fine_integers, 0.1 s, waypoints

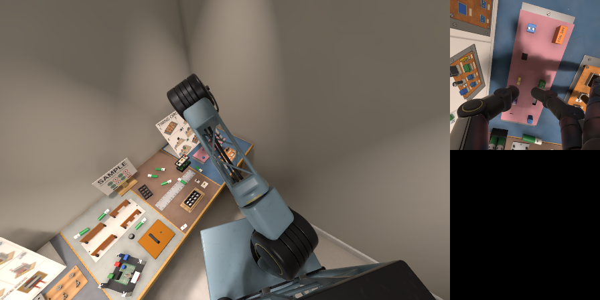R 825 99 79, -1 1 -100, -62 -79 0, 19, tips 0 -22 175, 30 117 163, 0 20 178, -30 123 159. Base. Camera 15 184 924, 62 -17 -77, -26 -97 0
82495,9874,7898,-29642,10260,232,1903,0,-2210,17535,3034,11742,16326,0,2023,17791,-3034,12269,15885,0,0,0

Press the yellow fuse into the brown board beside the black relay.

82926,10652,5773,-28599,12907,127,1868,0,-2168,17504,3034,12510,15672,0,2069,17818,-3034,12384,15787,46,1,0
